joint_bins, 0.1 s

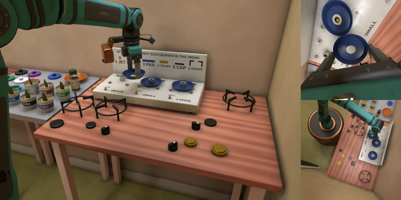R joints -9 10 94 0 76 -141, 743 109 136, 0 0 -100, -49 -87 0, 102. Camera 45 -569 522, 67 56 -48, 63 -77 -2

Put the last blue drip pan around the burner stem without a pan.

122 132 123 128 128 134 230
